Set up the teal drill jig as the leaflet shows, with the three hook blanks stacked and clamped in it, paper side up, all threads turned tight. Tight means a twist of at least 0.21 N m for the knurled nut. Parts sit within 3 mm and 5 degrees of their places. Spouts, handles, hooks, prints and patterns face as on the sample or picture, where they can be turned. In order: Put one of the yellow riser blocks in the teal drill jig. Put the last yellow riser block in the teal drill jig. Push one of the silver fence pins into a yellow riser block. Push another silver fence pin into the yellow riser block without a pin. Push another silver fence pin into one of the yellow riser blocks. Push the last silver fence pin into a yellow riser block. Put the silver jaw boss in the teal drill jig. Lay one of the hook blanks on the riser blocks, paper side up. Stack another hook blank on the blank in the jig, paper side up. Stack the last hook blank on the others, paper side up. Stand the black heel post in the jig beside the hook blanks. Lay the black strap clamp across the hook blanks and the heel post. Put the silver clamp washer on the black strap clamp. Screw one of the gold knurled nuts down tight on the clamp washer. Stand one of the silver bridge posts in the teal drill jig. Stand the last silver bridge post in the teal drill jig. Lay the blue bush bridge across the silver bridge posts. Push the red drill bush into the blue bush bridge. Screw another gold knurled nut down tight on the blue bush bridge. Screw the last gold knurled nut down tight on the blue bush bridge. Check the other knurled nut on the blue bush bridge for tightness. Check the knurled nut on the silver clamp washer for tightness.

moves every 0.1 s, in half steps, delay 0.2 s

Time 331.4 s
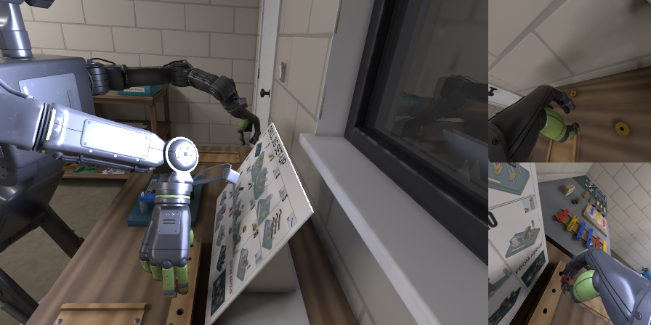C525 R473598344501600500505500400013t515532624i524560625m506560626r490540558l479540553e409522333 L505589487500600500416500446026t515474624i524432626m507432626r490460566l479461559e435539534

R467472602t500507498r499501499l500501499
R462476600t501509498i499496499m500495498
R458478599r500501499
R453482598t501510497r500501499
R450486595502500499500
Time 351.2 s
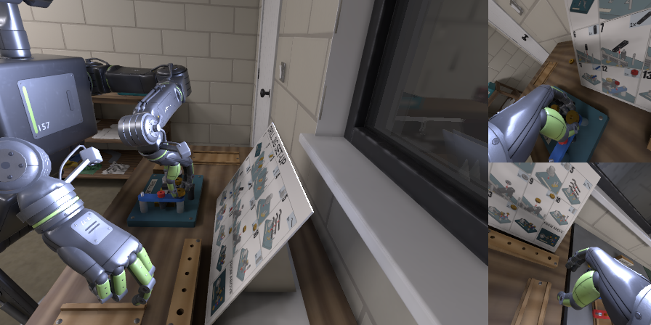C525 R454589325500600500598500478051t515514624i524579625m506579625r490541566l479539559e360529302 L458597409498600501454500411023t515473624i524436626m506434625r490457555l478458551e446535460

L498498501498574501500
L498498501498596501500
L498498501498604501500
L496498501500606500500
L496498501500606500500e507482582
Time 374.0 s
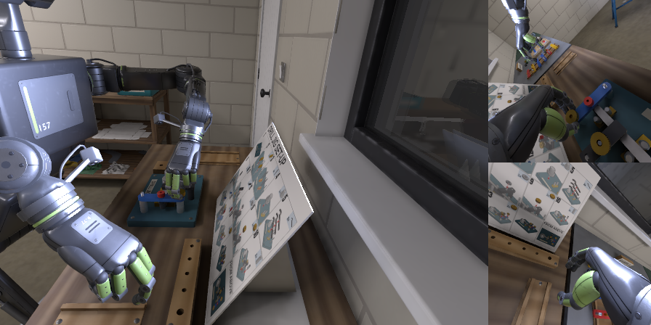C525 R454589325500600500598500478051t515514624i524579625m506579625r490541566l479539559e360529302 L458598409500600500525500597022t516472624i524435625m506435624r489457556l478458551e448539505

R498498501500498500500 L496500499501608502500t500487496
L496500499500600500500t499488496m500504499
L494500502502580499500m500503499e499490416
L494498502502552499500t498487496
L496498501502524499500t498485496i498507498m500504499
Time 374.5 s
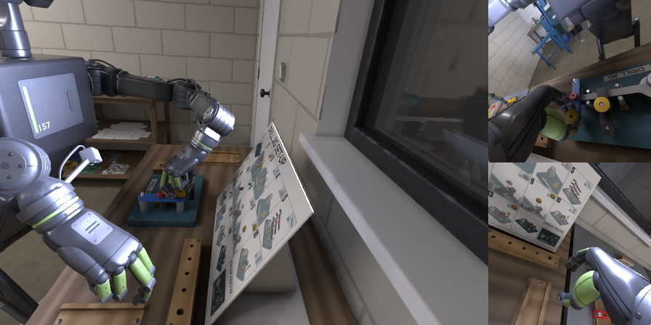C525 R454589325500600500598500479051t515514624i524579625m506579625r490541566l479539559e360529302 L458598409500600499594500535022t517472624i524435625m506435625r489457556l478458551e450548481

Lt498484495m500504498
L494498502502502499500
R499498503
Lt499491498i500504499m500503499
Lt500499500i500501500m500501500
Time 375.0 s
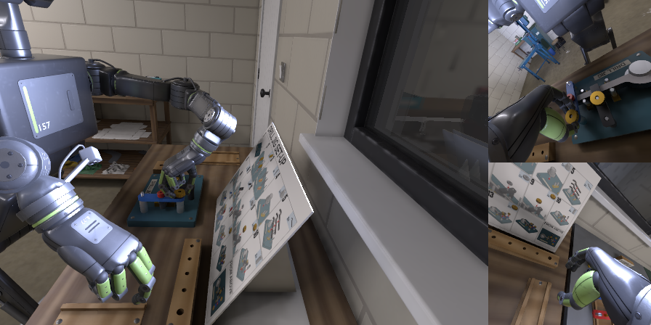C525 R454589325500600500598500479051t515514624i524579625m506579625r490541566l479539559e360529302 L458598409500600499597500525022t516471624i523434625m506434625r489457556l478458551e450547478

L496498501502498499500t500502500i500498500m500498500
L496498501502496499500t500503500i500496500m500496500
L497498503500486500500
L497498503500468500500m500499500e503498528
L498498505500442500500
L498496505500416500500
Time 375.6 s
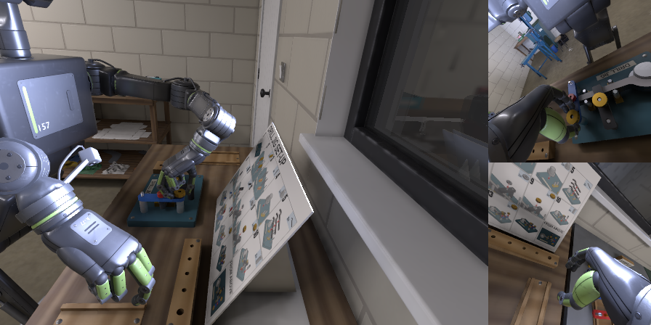C525 R454589325500600500598500479051t515514624i524579625m506579625r490541566l479539559e360529302 L458598408500600500594500533030t516476624i524431625m506431625r489457556l478458551e450548479

L498496505500402500500e497488590
L499494503499398498500
L496494501499404498500m500499501r500502502l500501501e491464566
Re503494501 L496494501498416501500t499500500r500502506l501503503e491452547
L498496501496424501500t499501500m501499500r500500505l500501503
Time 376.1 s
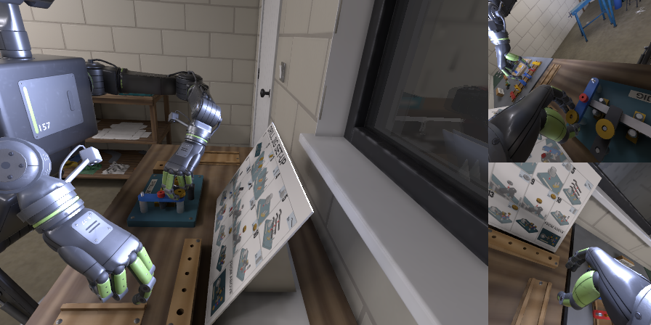C525 R454589325500600500598500479051t515514624i524579625m506579625r490541566l479539559e360529302 L458597409501600501541499591030t516476624i524430625m506431625r489458556l478458551e449545499

L498498501498428501500r500500503l501501505
L498494501498432501500r500500502
L497498503501434502500r500500502l501501504e500496500
L497500503501432502500r500500502l500500502e504530492
L501498502500422500500r500500502l500500502
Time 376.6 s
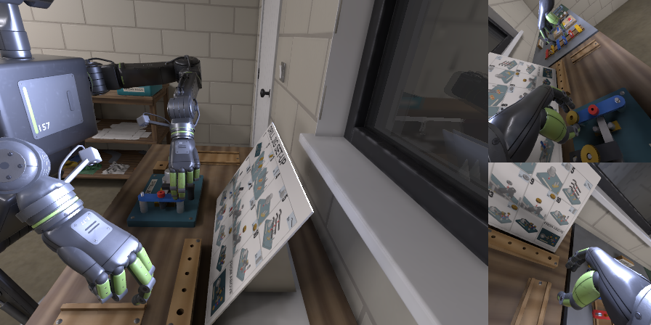C525 R454589325500600500598500479051t515514624i524579625m506579625r490541566l479539559e360528302 L457597409500600501469499595031t515476624i524430625m506430625r490459563l479461558e447533507

L500496500499414498500r500500502
L499496498499406498500
L498500501500398500500r500501501
L500498500502394499500
L501498502502394499500e503512398
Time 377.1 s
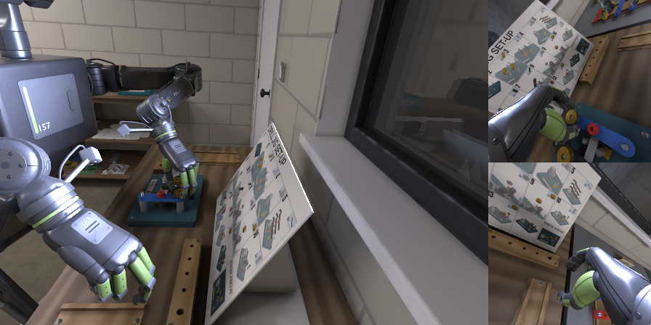C525 R454589325500600500598500479051t515514624i524579625m506579625r490541566l479539559e360528302 L458597409499600500414499551031t515476624i524430625m507430625r490459565l478461560e449537500

Re502504499 L499500503502392499500e498504399
L499502503502394499500e489476400
L499502503503394501500e481448401
L499496503502394499500e477456415
L499498503499408498500e484506442
